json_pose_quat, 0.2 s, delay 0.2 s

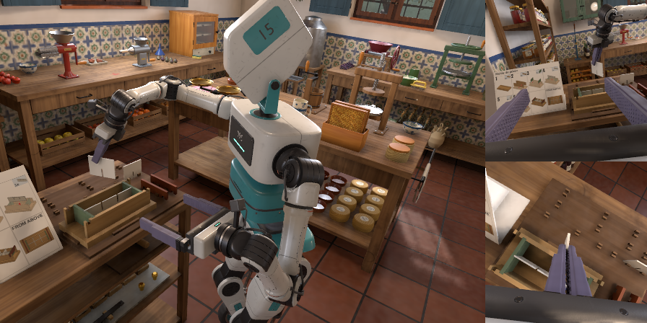R 583 -255 240, 38 -24 -89, -51 -86 1, 3. L 420 257 349, 56 -82 -9, -82 -57 -2, 128. Base. Camera 539 938 853, -36 -81 -46, -93 35 10
{"right": {"position": [0.583, -0.255, 0.240], "rotation": [0.065, 0.938, -0.258, 0.221], "gripper": 0.003}, "left": {"position": [0.420, 0.257, 0.349], "rotation": [0.308, 0.651, -0.349, 0.599], "gripper": 0.128}, "base": [0.000, 0.000, 0.000]}

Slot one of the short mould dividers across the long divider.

{"right": {"position": [0.589, -0.207, 0.218], "rotation": [0.095, 0.889, -0.396, 0.209], "gripper": 0.000}}
